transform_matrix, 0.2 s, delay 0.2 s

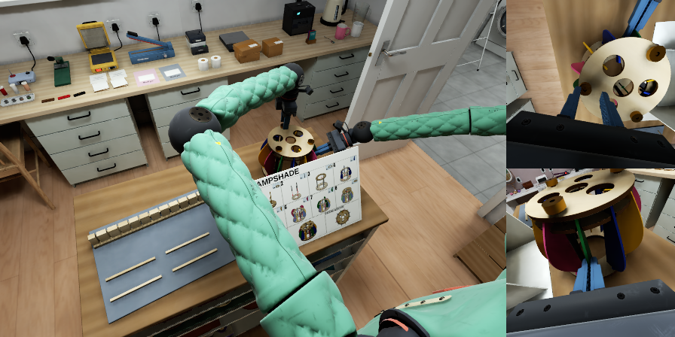R 821 -124 91, 17 85 -50, 98 -19 -1, 3. L 915 -11 205, -1 0 -100, -98 19 1, 36. Base. Camera 107 410 970, 61 -22 -76, -31 -95 3
right matrix: 0.101 0.981 0.165 0.821 0.487 -0.194 0.852 -0.124 0.868 -0.006 -0.497 0.091; gripper: 0.003
left matrix: -0.187 -0.982 -0.008 0.915 -0.982 0.187 -0.002 -0.011 0.003 0.008 -1.000 0.205; gripper: 0.036
base: 0.000 0.000 0.000

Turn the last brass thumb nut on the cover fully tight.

right matrix: 0.101 0.981 0.163 0.821 0.489 -0.192 0.851 -0.124 0.867 -0.006 -0.499 0.091; gripper: 0.000
left matrix: 0.071 -0.997 -0.006 0.920 -0.998 -0.071 0.003 -0.008 -0.004 0.005 -1.000 0.204
